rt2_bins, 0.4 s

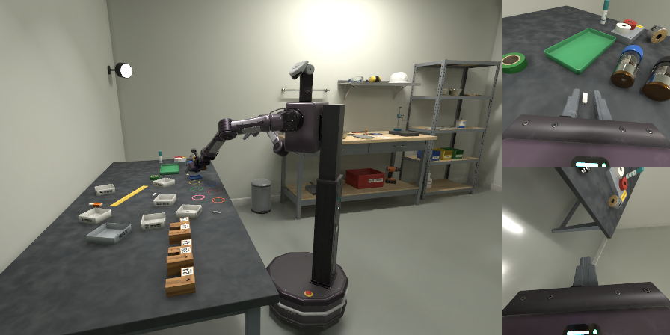R 652 -330 1048, 68 10 -73, 73 -3 68, 0. L 780 188 888, 84 -19 -50, -22 -97 0, 24. Base. Camera -453 1518 1359, 48 -84 -25, -87 -49 0

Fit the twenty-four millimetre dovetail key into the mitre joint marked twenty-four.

0 128 128 128 128 128 128 255 135 127 116 128 128 128 211 128 128 128
